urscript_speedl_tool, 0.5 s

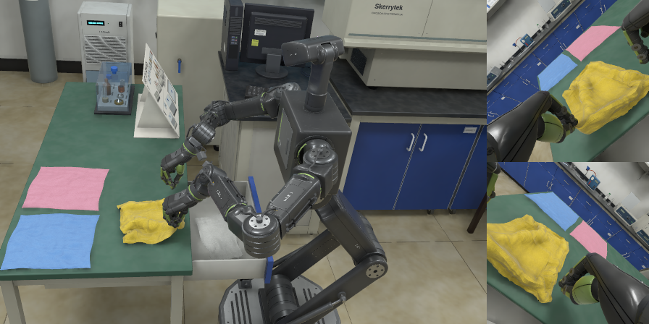R -153 1048 1425, 1 100 0, -98 1 -20, 0, tips 15 43 124, 24 48 125, 5 50 125, -10 42 58, -22 41 52. L -118 1035 1208, -1 100 1, 100 1 0, 0, tips 14 -42 124, 26 -46 124, 7 -47 126, -10 -43 56, -22 -42 51. Base. Camera 1918, 5 55 84, 100 -9 0

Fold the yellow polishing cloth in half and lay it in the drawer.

speedl(in_tool([0.000, 0.001, -0.001, 0.00, 0.00, 0.00]), a=5) # right
rq_move(255) # right
set_thumb([-0.001, -0.004, 0.000]) # right
set_index([0.001, 0.004, 0.001]) # right
set_middle([-0.001, 0.003, 0.001]) # right
set_ring([0.000, -0.002, 0.005]) # right
set_little([0.000, -0.003, 0.005]) # right
speedl(in_tool([0.000, -0.002, -0.002, 0.00, 0.00, 0.00]), a=5) # left
rq_move(255) # left
set_thumb([0.000, 0.000, 0.000]) # left
set_index([0.000, 0.000, 0.000]) # left
set_middle([0.000, 0.000, 0.000]) # left
set_ring([0.000, 0.000, 0.000]) # left
set_little([0.000, 0.000, 0.000]) # left
set_base([0.000, 0.000, 0.000])
